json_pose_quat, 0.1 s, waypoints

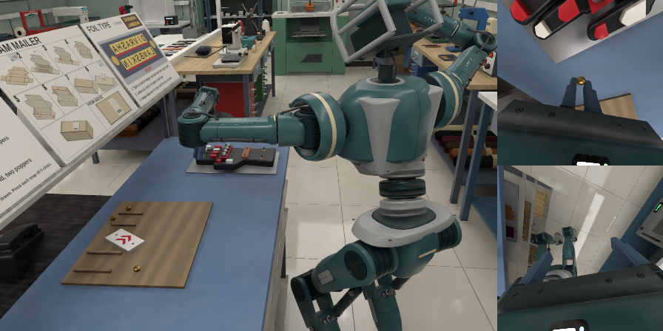R 312 -310 322, 0 0 -100, 0 -100 0, 110. L 458 412 84, -9 31 -95, -97 -25 1, 14. Base. Camera -787 800 646, 82 -38 -43, -44 -90 -5
{"right": {"position": [0.312, -0.310, 0.322], "rotation": [0.001, -1.000, 0.000, 0.000], "gripper": 0.110}, "left": {"position": [0.458, 0.412, 0.084], "rotation": [0.095, -0.780, 0.604, 0.133], "gripper": 0.014}, "base": [0.000, 0.000, 0.000]}

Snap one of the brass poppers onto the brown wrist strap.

{"left": {"position": [0.474, 0.347, 0.084], "rotation": [0.083, -0.825, 0.540, 0.144], "gripper": 0.007}}
